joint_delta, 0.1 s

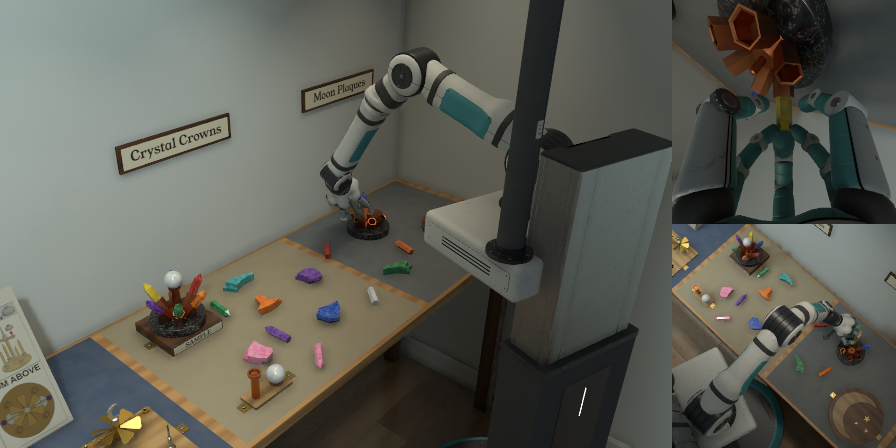R joints -18 62 87 -87 40 60, 744 51 895, 55 -49 -68, 77 61 18, 34, tips 0 -41 147, 38 -12 147, 10 10 145, 12 -17 103, -11 -5 145. Torso joints 798. Camera -797 1010 1776, 76 -45 -47, -51 -86 1

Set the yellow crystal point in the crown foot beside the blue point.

R501503502492499508485t500500501i500500500m491492494r500500501l511507492
